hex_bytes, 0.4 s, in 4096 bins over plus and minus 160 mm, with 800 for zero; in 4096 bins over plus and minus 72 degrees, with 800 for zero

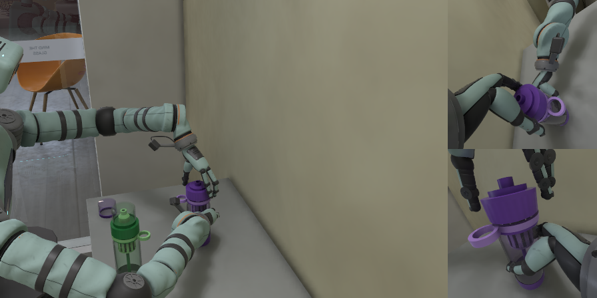R -70 728 1088, -43 55 71, 85 0 52, 51, tips 13 9 104, 18 71 105, 4 74 105. L -64 629 1083, -1 100 1, -79 -1 61, 81, tips 13 9 103, 17 -88 105, 4 -88 106. Base. Camera 1606, 0 43 90, 100 -1 0

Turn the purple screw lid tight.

8008008008008008008E380080080080080080080080080080B7F680580180335C000800800800800800800800800800800800800
